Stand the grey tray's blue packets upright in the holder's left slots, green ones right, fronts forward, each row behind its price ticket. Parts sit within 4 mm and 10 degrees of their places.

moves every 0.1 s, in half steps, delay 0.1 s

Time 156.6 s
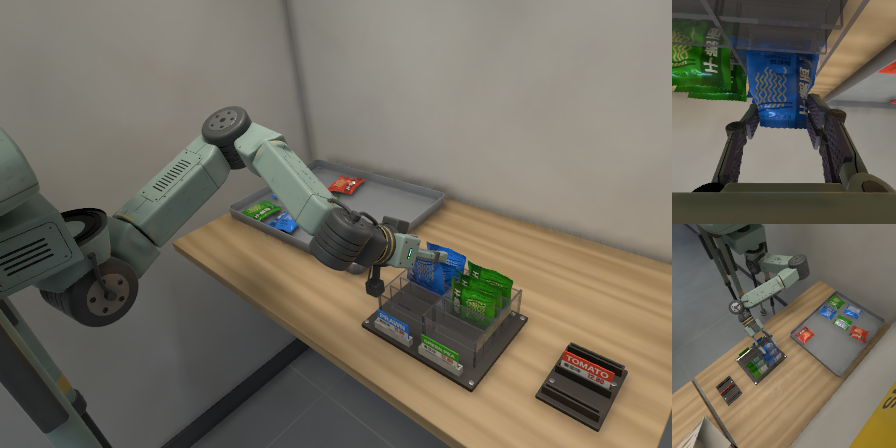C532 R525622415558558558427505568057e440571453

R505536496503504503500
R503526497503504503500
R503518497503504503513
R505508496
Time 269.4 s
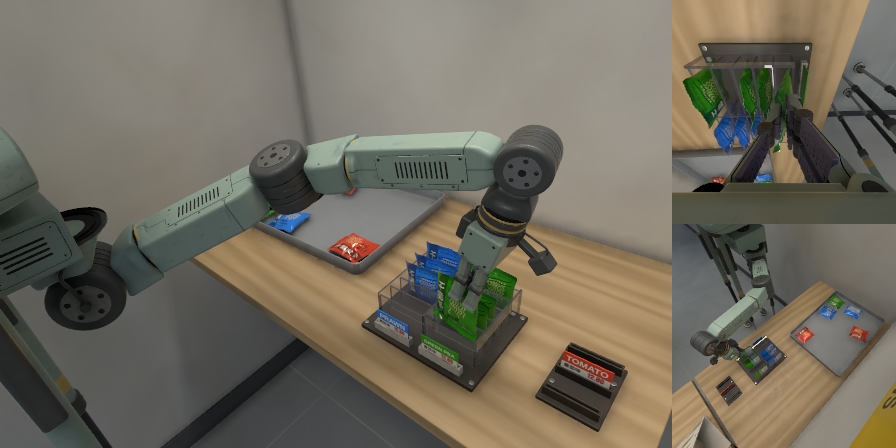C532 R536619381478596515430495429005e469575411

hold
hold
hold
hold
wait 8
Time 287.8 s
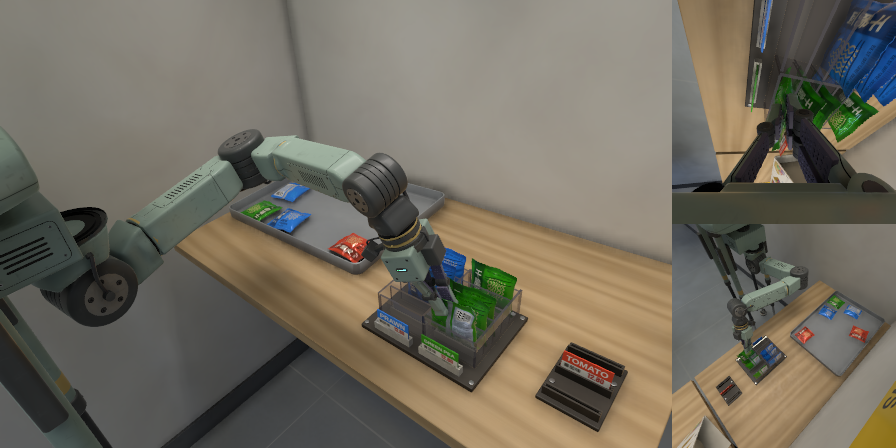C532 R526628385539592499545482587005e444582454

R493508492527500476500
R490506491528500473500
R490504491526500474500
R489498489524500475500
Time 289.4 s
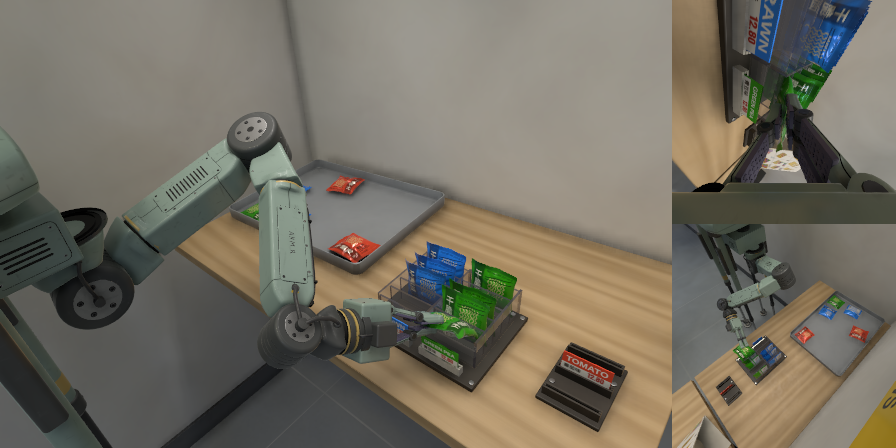C532 R520631379580543542514418556005e456570435

hold
hold
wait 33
R503488501489500511500
R505476502479498522500
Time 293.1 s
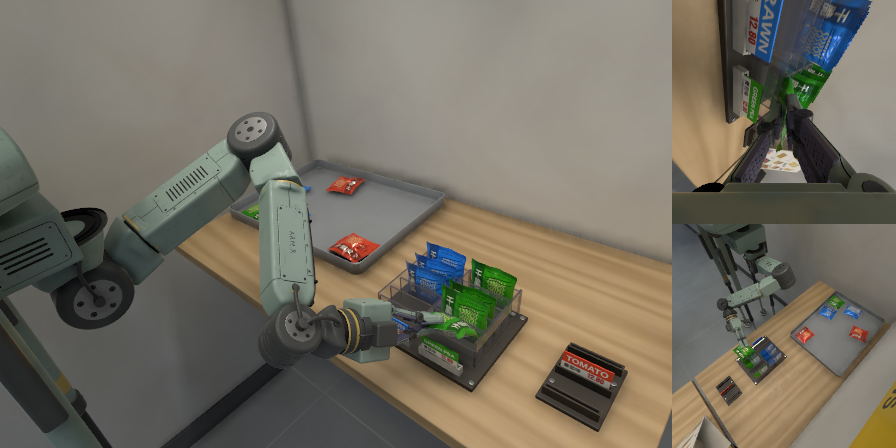C532 R520631379580544541515419556005e456570435

R506470504472498527500e466508548
R503472503470500527500e472540554
R507472506470502527500e475544551
R511472511470502527500e476530538
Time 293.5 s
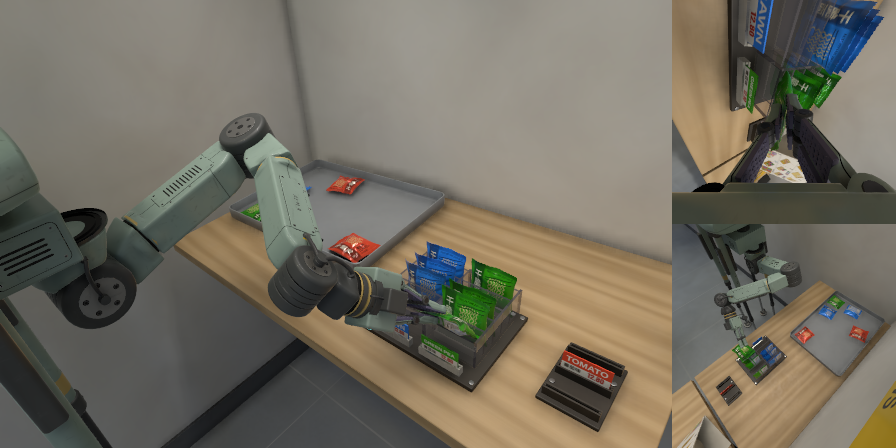C532 R521625379569566531529436571005e450572444

R512476513472500527500e481520527
R512480513470500527500e485518521
R514484514470500527500e488508513
R515486516472500527500
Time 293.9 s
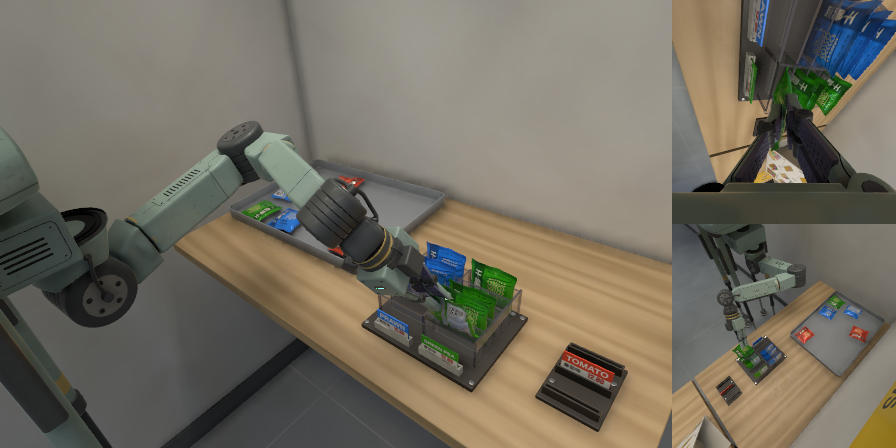C532 R523620382553583515540460582005e446577451

R515488516472500527500
R515490516474500526500
R514496514479500522500
R510498509484500515500
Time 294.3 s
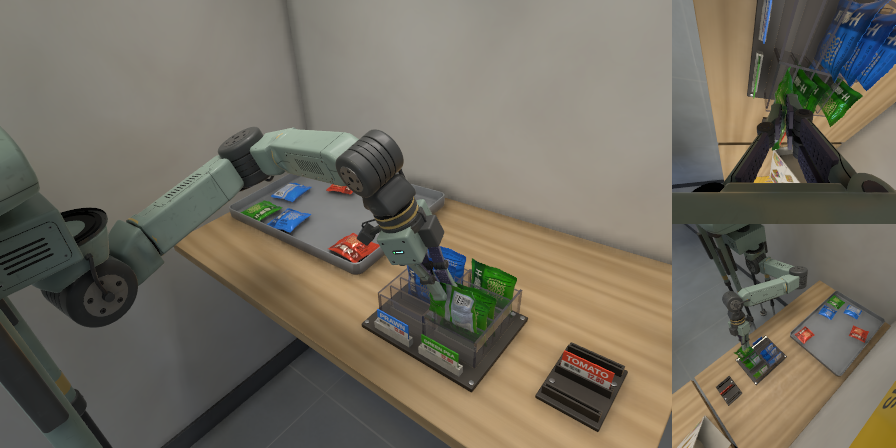C532 R526618385536593497545485588005e446581453

R504500505492500507500
hold
hold
hold
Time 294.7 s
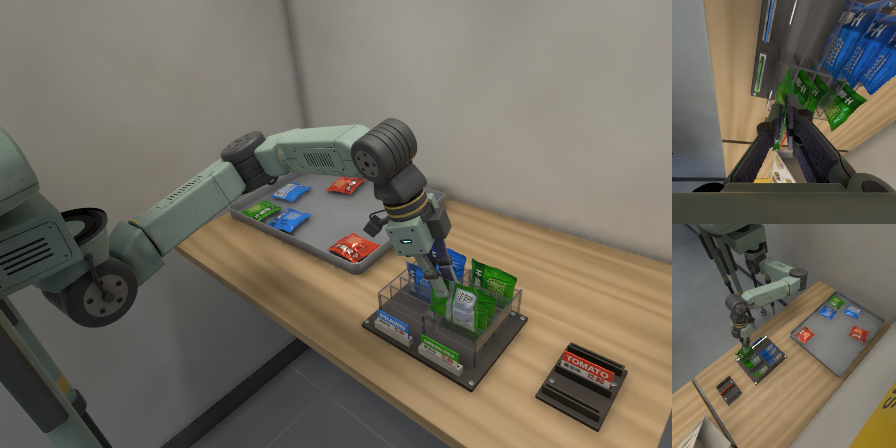C532 R527618386531595492546492588005e446583453

hold
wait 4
R500500500498500501500
hold
hold
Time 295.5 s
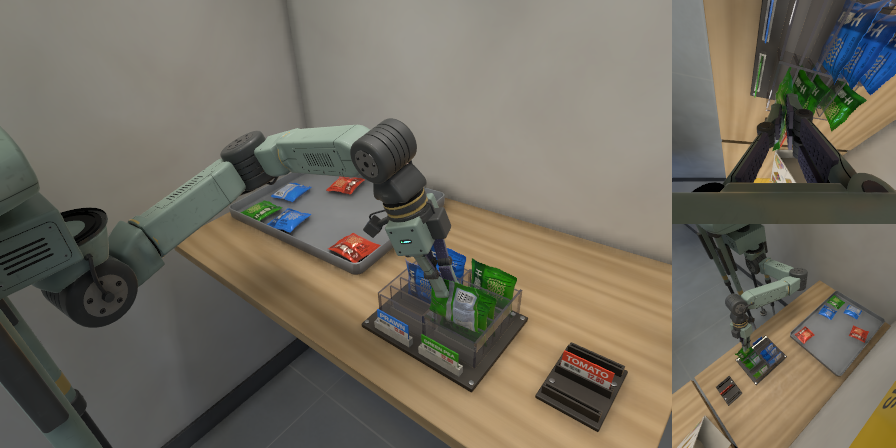C532 R527618386531595492546492588005e446583453

hold
hold
hold
hold
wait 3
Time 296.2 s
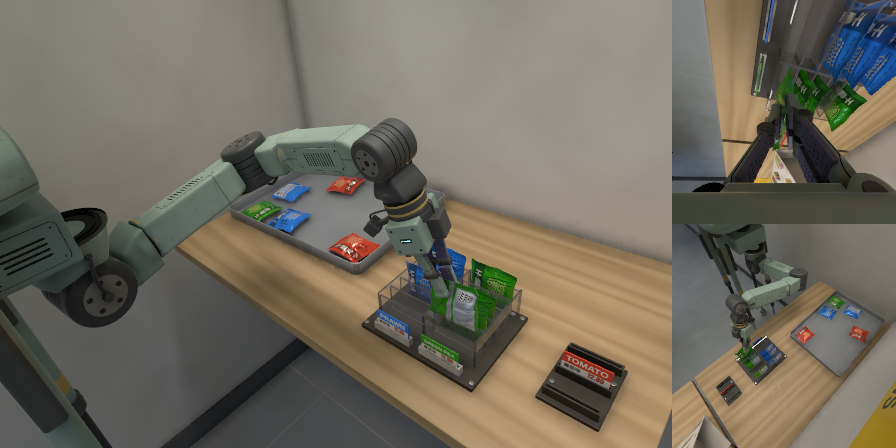C532 R527618386531595492546492588005e446583453

hold
hold
hold
hold
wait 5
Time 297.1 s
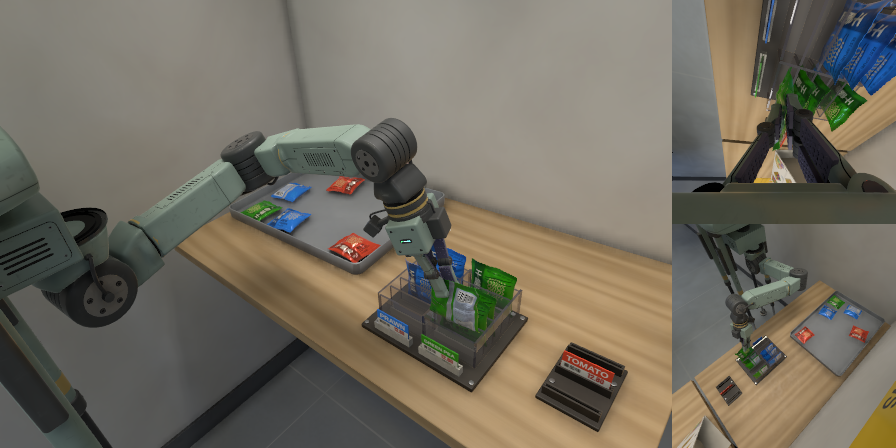C532 R527618386531595492546492588005e446583453

hold
hold
hold
hold
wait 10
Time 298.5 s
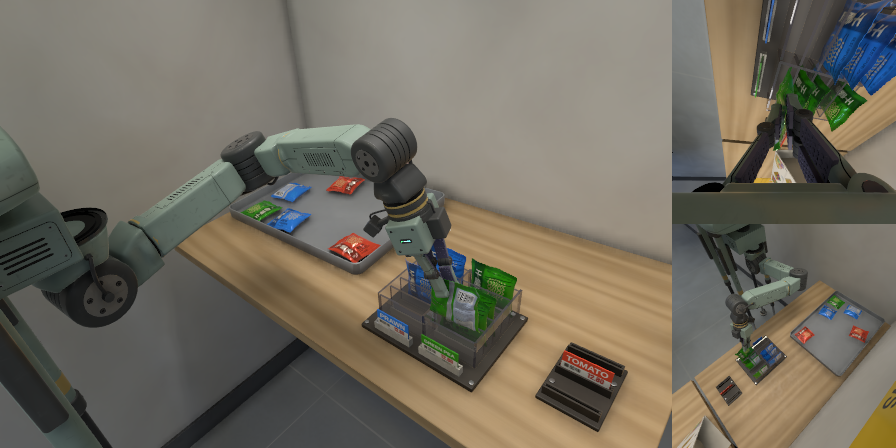C532 R527618386531595492546492588005e446583453

hold
hold
hold
hold
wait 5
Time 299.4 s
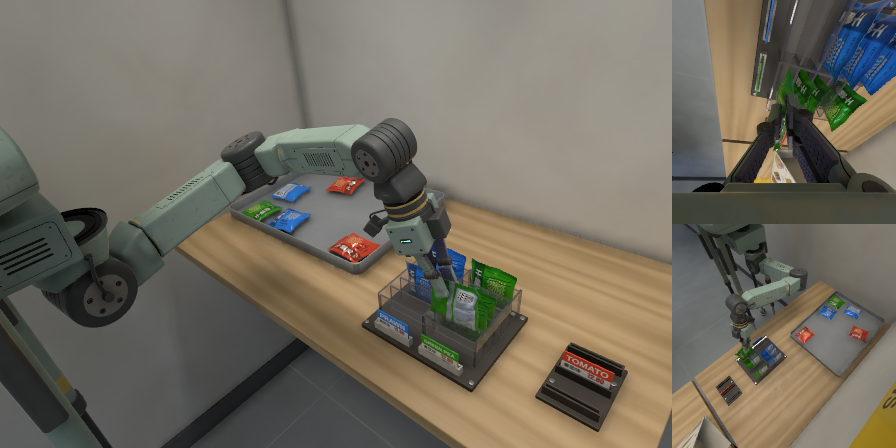C532 R527618386531595492546492588005e446583453

hold
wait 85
R502510499502502499500
R501522497502504499500
R501534497500504500500
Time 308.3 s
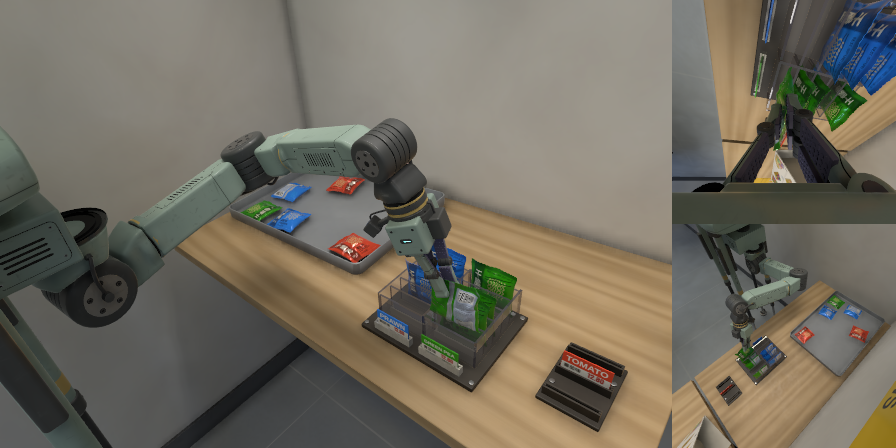C532 R527618386531595492547492588005e446583453

R500540500500504500500
R498540501
R499536498500502500500
R500530500
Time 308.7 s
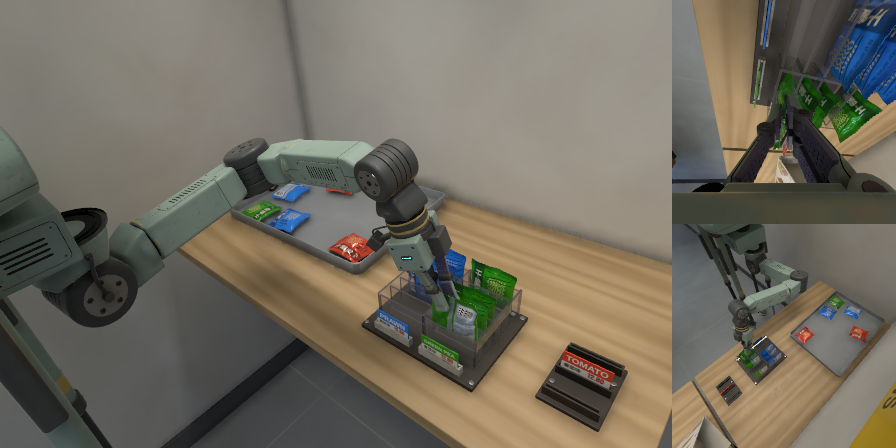C532 R527626386531595492549492587005e446587454

R500522500
R500514500
R500508500
hold
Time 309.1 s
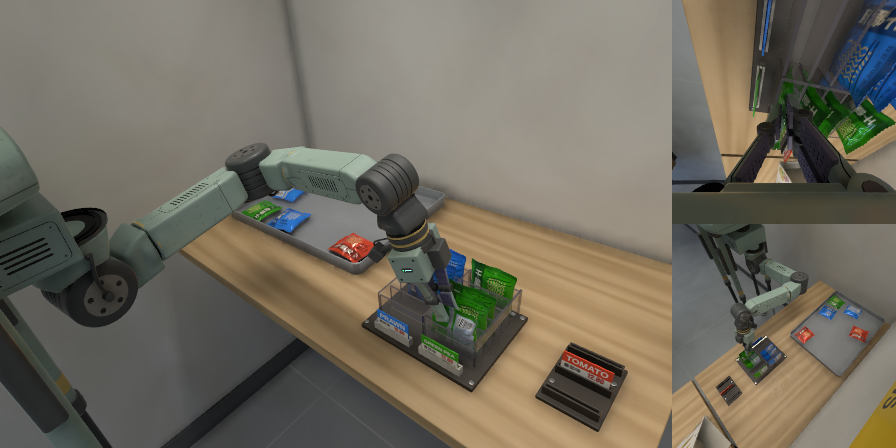C532 R527631386531595491549492587005e446590454

hold
hold
hold
hold
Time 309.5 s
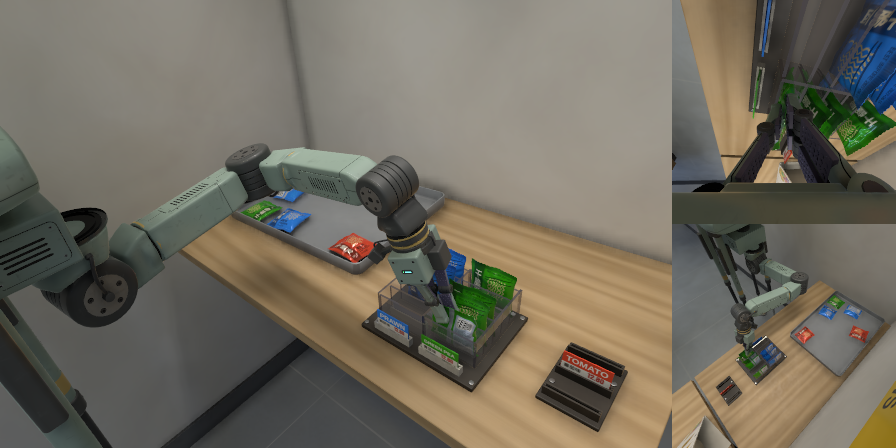C532 R527631386531595491549492587005e446590455

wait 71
R498500501
R498500501500500500509
hold
hold
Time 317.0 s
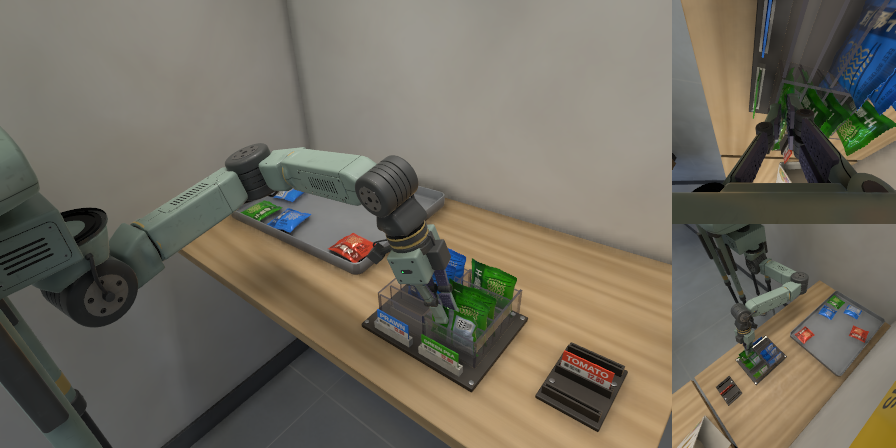C532 R527631386531595491549492587010e446590455

hold
R500502500498502501507
R500500500495510504500
R501500502493518509510
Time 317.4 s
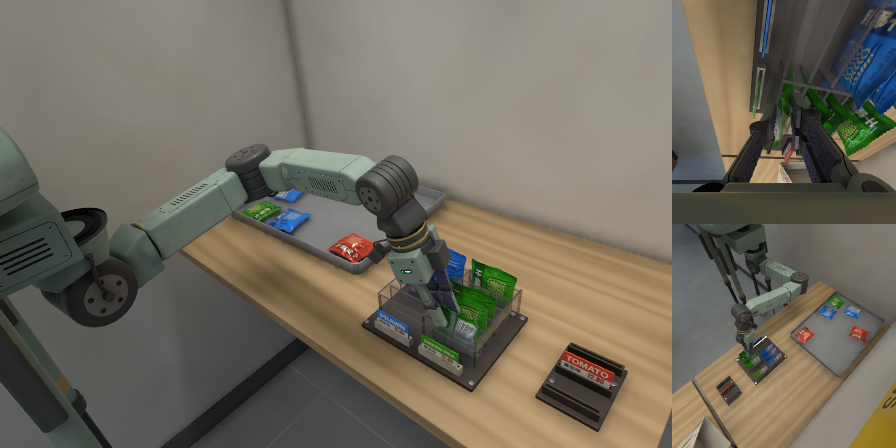C532 R527632386530595490551493586021e446590455

R501500502491522510500e507526497
R502500499493518509500e514554492
R500500500496510506500e512554493
R500502500499504503500
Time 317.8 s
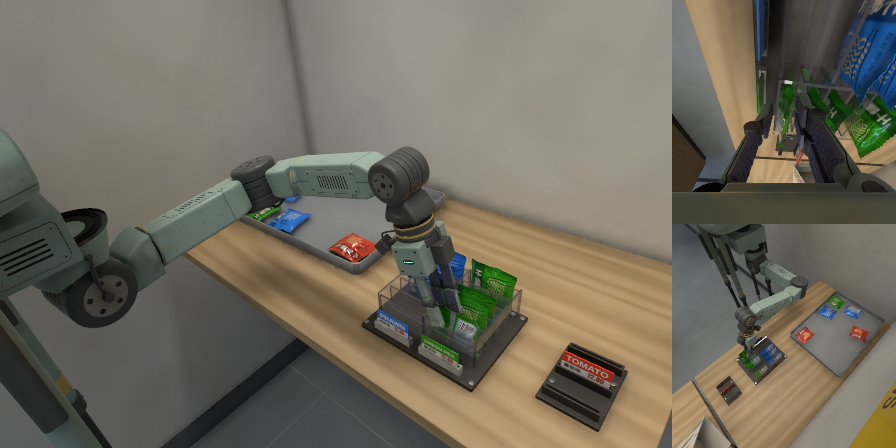C532 R527631386522596482562501579028e447596454

hold
hold
hold
hold
R505494496507496506500
